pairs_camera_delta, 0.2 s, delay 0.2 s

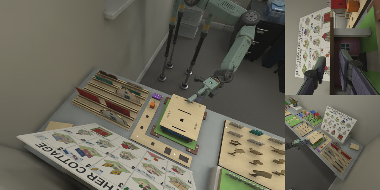R 217 28 636, -80 51 -33, 1 56 83, 24. Base. Camera 621, -1 -55 -83

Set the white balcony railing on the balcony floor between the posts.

position x=+26 y=-17 z=+11 grip=-1 | base forward=+0 left=+0 turn_left=+0.0
